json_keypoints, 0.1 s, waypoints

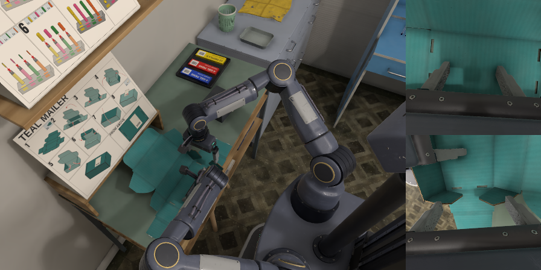R 490 -100 931, -7 0 -100, 100 -2 -7, 108. L 469 28 868, 45 -1 -89, -2 -100 0, 80. Base. Camera 167 392 1928, 30 -47 -83, -87 -49 -4
{"right": {"points": [498.9, -99.2, 1050.2, 426.3, -98.2, 935.2, 554.0, -101.3, 925.8]}, "left": {"points": [414.5, 28.6, 974.8, 467.5, -22.3, 867.7, 469.5, 77.4, 867.7]}, "base": [0.0, 0.0, 0.000]}

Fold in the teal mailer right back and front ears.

{"right": {"points": [494.1, -100.3, 1043.0, 420.1, -98.8, 929.0, 547.3, -101.7, 918.0]}, "left": {"points": [416.5, 28.9, 964.5, 468.6, -21.5, 856.6, 469.6, 78.5, 856.8]}, "base": [0.2, 0.4, 0.000]}
